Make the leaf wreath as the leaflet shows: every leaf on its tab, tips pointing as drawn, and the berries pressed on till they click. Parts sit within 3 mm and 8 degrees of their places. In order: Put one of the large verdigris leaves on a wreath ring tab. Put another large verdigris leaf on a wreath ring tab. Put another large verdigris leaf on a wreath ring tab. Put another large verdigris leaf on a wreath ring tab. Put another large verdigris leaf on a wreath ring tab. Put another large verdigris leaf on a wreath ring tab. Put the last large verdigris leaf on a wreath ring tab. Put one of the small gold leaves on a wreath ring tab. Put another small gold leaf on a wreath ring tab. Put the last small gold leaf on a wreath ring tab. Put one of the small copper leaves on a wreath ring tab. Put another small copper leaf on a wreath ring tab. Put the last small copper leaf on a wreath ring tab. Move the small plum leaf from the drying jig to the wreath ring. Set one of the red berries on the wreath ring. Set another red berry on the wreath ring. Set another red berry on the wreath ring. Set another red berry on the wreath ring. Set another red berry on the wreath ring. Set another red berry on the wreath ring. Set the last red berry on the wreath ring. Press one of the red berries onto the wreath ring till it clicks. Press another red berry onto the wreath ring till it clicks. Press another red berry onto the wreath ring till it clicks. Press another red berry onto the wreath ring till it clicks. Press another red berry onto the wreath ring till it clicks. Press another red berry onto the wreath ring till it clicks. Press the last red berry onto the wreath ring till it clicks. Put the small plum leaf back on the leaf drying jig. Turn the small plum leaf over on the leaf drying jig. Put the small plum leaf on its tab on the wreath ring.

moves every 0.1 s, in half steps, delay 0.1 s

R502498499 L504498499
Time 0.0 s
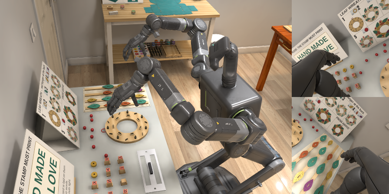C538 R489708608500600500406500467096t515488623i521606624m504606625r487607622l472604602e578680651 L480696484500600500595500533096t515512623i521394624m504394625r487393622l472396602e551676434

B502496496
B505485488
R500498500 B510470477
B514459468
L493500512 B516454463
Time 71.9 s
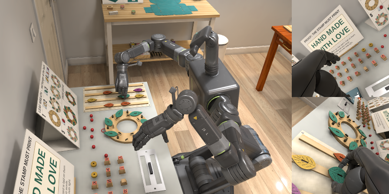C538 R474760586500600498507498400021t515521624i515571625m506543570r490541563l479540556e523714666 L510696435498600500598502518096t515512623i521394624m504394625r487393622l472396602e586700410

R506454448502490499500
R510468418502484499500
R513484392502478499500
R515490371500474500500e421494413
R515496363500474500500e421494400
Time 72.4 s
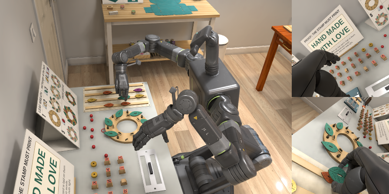C538 R476752568500600500520499402021t515521624i515571625m506543569r490541562l479540556e513711657 L510696435498600500598502518096t515512623i521394624m504394625r487393622l472396602e586700410

R515498358501474502500e424494387
R516498362501474502500e435498381
R518496360501474502500e442496371
R516496362501474502500e454498363
R516500362501474502500e463500357
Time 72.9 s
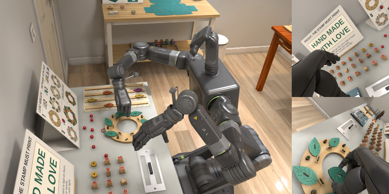C538 R480751533500600501541501409021t515521624i515571625m506543569r490541562l479540556e495709629 L510696435497600500598503518096t515512623i521394624m504394625r487393622l472396602e586700410

R514502369501474502500e479500360
R515508379501476502500e490504365
R511514401499480502500e501506387
R510524433499486502500
R506528463
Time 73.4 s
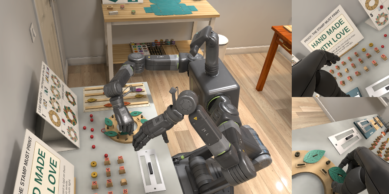C538 R483754504499600502558502419021t515521624i515571625m506543569r490541562l479540556e491710596 L510696434497600500598502518096t515512623i521394624m504394625r487393622l472396602e586699410

R502528487500498500500
R500522500
hold
hold
hold
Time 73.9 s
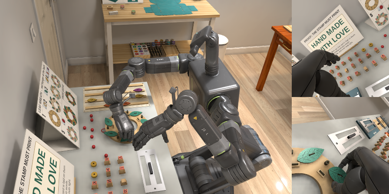C538 R483759500499600502560502420021t515521624i515571625m506543569r490541562l479540556e491713590 L510696435498600500598502518096t515512623i521394624m504394625r487393622l472396602e586699410

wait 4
R501498504
hold
hold
hold
R502500501500498500500
R502502501498496501500
R502506501
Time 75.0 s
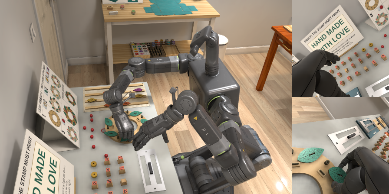C538 R483759501499600502560502420021t515521624i515571625m506543569r490541562l479540556e491713590 L510696435498600500598502518096t515512623i521394624m504394625r487393622l472396602e586699410

R501506504
R501504504
hold
hold
hold
R502500501
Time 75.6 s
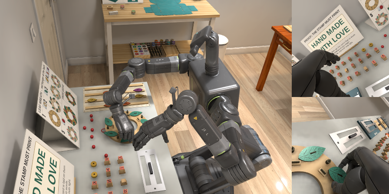C538 R483761501499600501561502421021t515521624i515571625m506543569r490541562l479540556e491714590 L510696435497600500598502518096t515512623i521394624m504394625r487393622l472396602e586699410

hold
hold
hold
Rt501503500i501497500
R501498502t500501500i500499500
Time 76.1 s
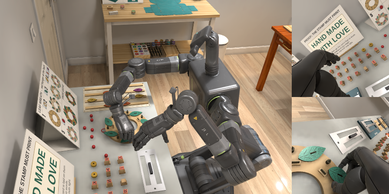C538 R483761501499600501561502421021t515521624i515571625m506543569r490541562l479540556e491715590 L510696435498600500598502518096t515512623i521394624m504394625r487393622l472396602e586699410

Rt500499500i500501500
Rt500499500i500501500
Rt500498500i500502500
Rt500497500i500503500
Ri500503500
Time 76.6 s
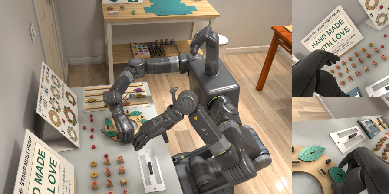C538 R483761501499600501561502421024t515519624i515573626m506543569r490541562l479540556e491715590 L510696435498600500598502518096t515512623i521394624m504394625r487393622l472396602e586699410

Rt500499500i500503500m500500502r500500502l500500502
R503496503m500500504
R503480503m500500504r500500502
R502464506r500500502l500500501
R503454516500502500500
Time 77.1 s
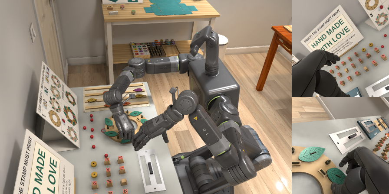C538 R483759501499600501561502421027t515517624i515577626m506543573r490541564l478540558e491714590 L510696435498600500598502518096t515512623i521394624m504394625r487393622l472396602e586699410

R506458534500506500500m500500501l501500501e496476537
R510466564498512499500r500499501e494480573
R513478590498518499500e499488604
R516490612498522499500e507496625
R519496624499524498500e520498634
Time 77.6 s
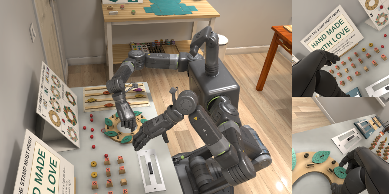C538 R485751514499600500554501416027t515517624i515577626m506543574r490540566l479539559e490709604 L510696435497600500598502518096t515512623i521394624m504394625r487393622l472396602e586700410

R519500630499524498500e532500639
R520498627499524498500e545500633
R518500628499524498500e554502628
R518498626499524498500e568502626
R518500628499526498500e578504619
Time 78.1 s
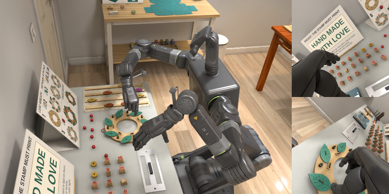C538 R489751545500600499535499406027t515517624i515577626m506543574r490540566l479539559e499709638 L510696435497600500598503518096t515512623i521394624m504394625r487393622l472396602e586700410

R518496628500526500500e591502615
R521500629499524498500e599502605
R520498626499524498500
R517502618499522498500
R515504604500520500500
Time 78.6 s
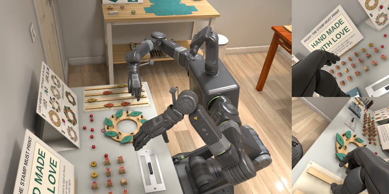C538 R494752576500600498514498401027t515517624i515577626m506543574r490540566l479539559e522710666 L510696435498600500598502518096t515512623i521394624m504394625r487393622l472396602e586700410

R512512578500514500500
R509516552500510500500
R503518526
R501516510
R501510502
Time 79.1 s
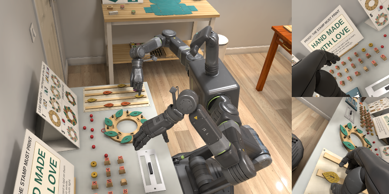C538 R496755591500600497504497400027t515517624i515577626m506543574r490540566l479539559e539711676 L510696435497600500598503518096t515512623i521394624m504394625r487393622l472396602e586700410

hold
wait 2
R500498500
R499500498
hold
R499500498
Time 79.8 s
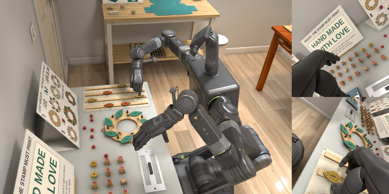C538 R495756591500600498504498400027t515517624i515577626m506543574r490540566l479539559e539711676 L510696435497600500598503518096t515512623i521394624m504394625r487393622l472396602e586700410

hold
hold
hold
R502514501
R502530501
R502536501
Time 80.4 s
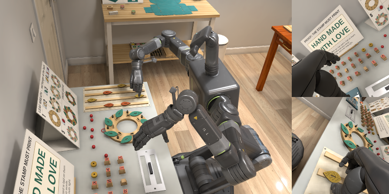C538 R495758590500600498504498400027t515517624i515577626m506543574r490540566l479539559e539711676 L510696435497600500598503518096t515512623i521394624m504394625r487393622l472396602e586700410

R502530501
hold
R502506499
R500498500
hold
hold
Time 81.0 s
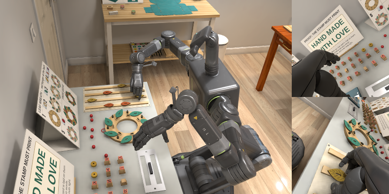C538 R496763591500600498504498400027t515517624i515577626m506543574r490540566l479539559e539712676 L510696435497600500598503518096t515512623i521394624m504394625r487393622l472396602e586700410

Rt500505500i500494500
hold
Ri500494500
Rt500504500i500494500
Ri500494500
Rt500504500i500494500
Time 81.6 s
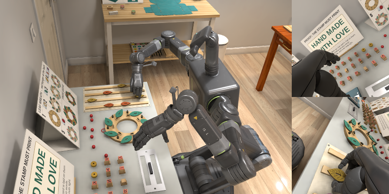C538 R495763591500600498504498400018t515523624i515569626m506543574r490540566l479539559e539712676 L510696435497600500598503518096t515512623i521394624m504394625r487393622l472396602e586700410

Rt500504500i500493500
Rt500503499i500495498m500500499r500500499
R500488500i501496498m500500497r500501498l500500498
R500470500502500499500r500500497
R498452492m500500497r500500497l500500498
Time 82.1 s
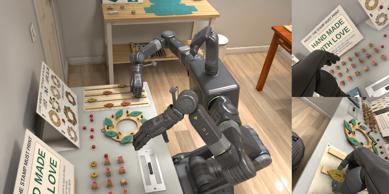C538 R495763591500600498504498400016t515523624i515565625m506543573r490540565l479540559e539712676 L510696435497600500598503518096t515512623i521394624m504394625r487393622l472396602e586700410

R493446481504494499500
R481454462504488501500e444486472
R468468439504480501500
R458484419504472501500
R450494406504466499500
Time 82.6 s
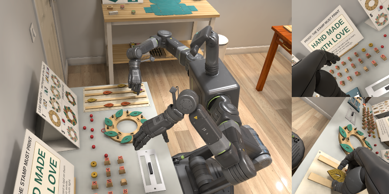C538 R492752584500600500511500401016t515524624i516565625m506543570r490540562l479540557e529710671 L510696435497600500598503518096t515512623i521394624m504394625r487393622l472396602e586700410

R448498400502466501500
R447498397502466501500
R448498398503466503500e412494384
R447496397503464503500e423492377
R448500400501466504500e435494375
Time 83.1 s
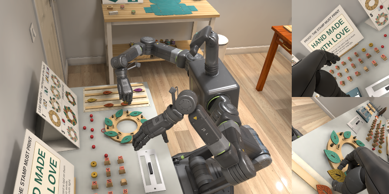C538 R479752559500600504540503408016t515524624i516565625m506543570r490540562l479540557e504710646 L510696435498600500598502518096t515512623i521394624m504394625r487393622l472396602e586700410

R454506407501468502500
R463512429503474503500
R475516449503482503500
R486522473501490504500
R495524491
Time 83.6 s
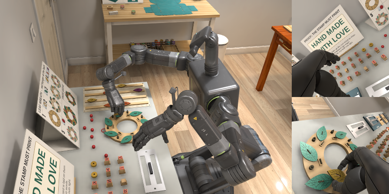C538 R468754539497600505561506421016t515524624i516565625m506543570r490540562l479540557e492710619 L510696434498600500598502518096t515512623i521394624m504394625r487393622l472396602e586700410

R498518501
hold
hold
R502498501
Rt501504500i500498500m500500499r500501499l500500499
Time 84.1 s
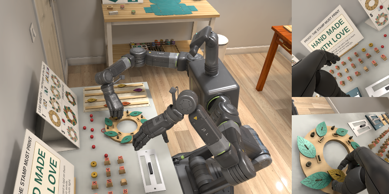C538 R467758537496600505562507422016t515524624i516565625m506543570r490540562l479540557e492712617 L510696435497600500598503518096t515512623i521394624m504394625r487393622l472396602e586700410

hold
hold
R503498503
R504498505
hold
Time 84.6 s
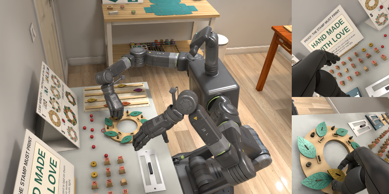C538 R468758537496600505562507422015t516525624i515566626m506543569r490541561l478540556e492712617 L510696435498600500598502518096t515512623i521394624m504394625r487393622l472396602e586700410

hold
hold
R500498500500498500500
R502500499
R502502499500498500500
R502506501
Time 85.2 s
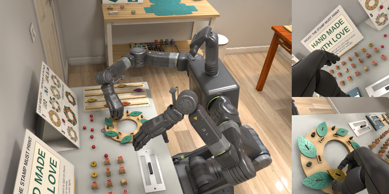C538 R468758537496600505563507422015t516525624i515566626m506543569r490541561l478540556e492712617 L510696435498600500598502518096t515512623i521394624m504394625r487393622l472396602e586700410

R501506502
R502506501
hold
R502500501
hold
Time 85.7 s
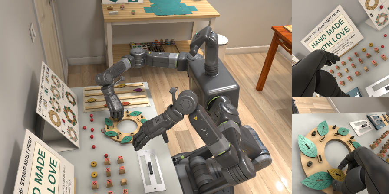C538 R468760537496600505563507423015t516525624i515566626m506543569r490541561l478540556e492713617 L510696435498600500598502518096t515512623i521394624m504394625r487393622l472396602e586700410

hold
Rt500501500i500498500
Rt500501500i500499500
Rt500499500i500501500
Rt500498500i500502500
Rt500497500i500503500
Rt500497500i500504500
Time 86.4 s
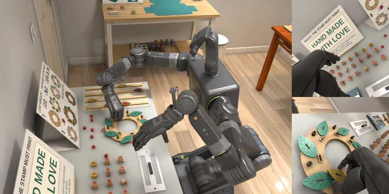C538 R468760537496600505563507422018t516523625i515568626m506543569r490541561l478540556e492713617 L510696435497600500598502518096t515512623i521394624m504394625r487393622l472396602e586700410

Rt500497500i500505500m500500502r500500502l500500502
Rt500499500
Rm500499503r500500502
Rm500500503r500500502l501500502
R501490502
R501472502r500500502
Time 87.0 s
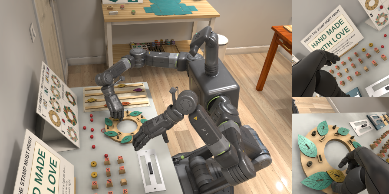C538 R468760537496600505563507423023t515520625i515573626m506543573r490541564l478539558e492713617 L510696435498600500598502518096t515512623i521394624m504394625r487393622l472396602e586700410

R501460510498502499500r500499501e502478508
R503462524498504499500m500500501
R502472551498510499500
R502482579497518497500
R499488604497526497500
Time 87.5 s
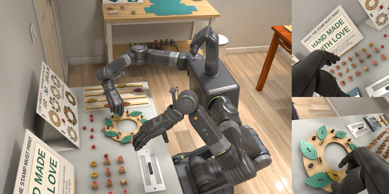C538 R468753541497600504561505421023t515520625i515574626m507543574r490540566l479539559e493710621 L510696435497600500598503518096t515512623i521394624m504394625r487393622l472396602e586700410

R501496620497528497500e546500610
R501496627498530499500e557498611
R502498630498530499500e564500606
R500498631498532499500e570504598
R500500631498532499500e574502589
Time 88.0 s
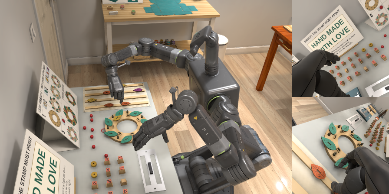C538 R468751569499600502540502408023t515520625i515574626m507543574r490540566l479539559e505710647 L510696435497600500598503518096t515512623i521394624m504394625r487393622l472396602e586700410

R500496629498530499500e574500576
R502498629498530499500e579500571
R502500622498528499500e573502558
R504506613498528499500e568502549
R501508591498522499500
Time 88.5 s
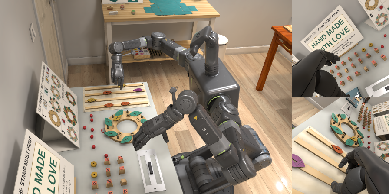C538 R467752601500600499515499401023t515520625i515574626m507543574r490540566l479539559e524711667 L510696435498600500598502518096t515512623i521394624m504394625r487393622l472396602e586700410

R501514568498516501500
R501516539498508501500
R501516516500504500500
R501512504
R502506499
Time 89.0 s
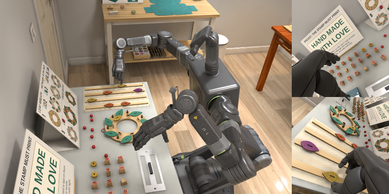C538 R467755616500600497503497400023t515520625i515574626m507543574r490540566l479539559e533712673 L510696435498600500598502518096t515512623i521394624m504394625r487393622l472396602e586700410

hold
R502498499
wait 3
R501498498
hold
R501498498
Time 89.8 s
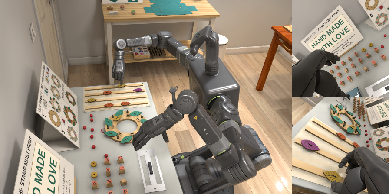C538 R467756616500600498502498400023t515520625i515574626m507543574r490540566l479539559e533712673 L510696435498600500598503518096t515512623i521394624m504394625r487393622l472396602e586700410

hold
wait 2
R502514499
R502530499
R502536501
R501528502
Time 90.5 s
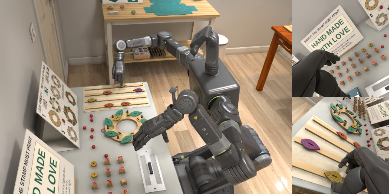C538 R467759615500600498502498400023t515520625i515574626m507543574r490540566l479539559e532712672 L510696435497600500598503518096t515512623i521394624m504394625r487393622l472396602e586700410

R502516501
R502506499
hold
hold
Rt500506500i500493500
hold
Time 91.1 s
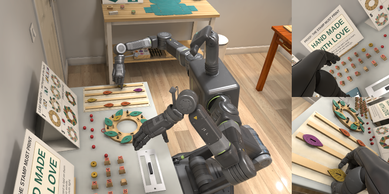C538 R467763615500600498502498400023t515520625i515574626m507543574r490540566l479539559e533713672 L510696435498600500598503518096t515512623i521394624m504394625r487393622l472396602e586700410

Rt500505500i500492499
Rt499505500i500492499
Rt500503499i500495499m500500499
Rt500504499i500495499m500500498r500500498l500500499
R502488499m500500497r500500497l500500498
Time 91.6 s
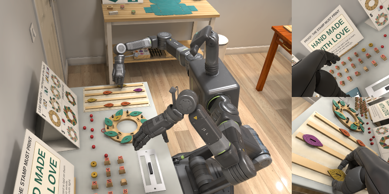C538 R467763615500600498502498400015t515525625i515566626m507543574r490540566l479539559e533713672 L510696435498600500598502518096t515512623i521394624m504394625r487393622l472396602e586700410

R502468499m500500497l500500497
R504450493502504501500i501496499m500500497r500501498
R508444477502514501500
R517452451504530499500
R527470421504548499500
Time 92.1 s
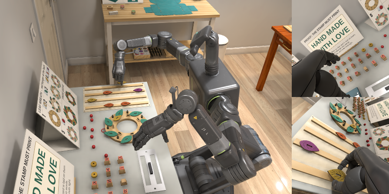C538 R468755614500600499499499400015t515525625i515566626m507543570r490541562l479540556e533712673 L510696435498600500598502518096t515512623i521394624m504394625r487393622l472396602e586700410

R534482401504562499500
R537492396502564499500e501488502
R537496398500564500500
R537498398500564500500
R537498396499566498500
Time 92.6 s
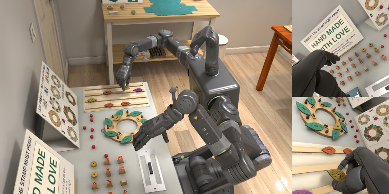C538 R475752592501600502453502412015t515525625i515566626m507543570r490541562l479539556e533709673 L510696435498600500598502518096t515512623i521394624m504394625r487393622l472396602e586700410

R535498396499566498500
R535498392499570498500
R538498385500574500500
R539496376499580498500
R542496371501582498500
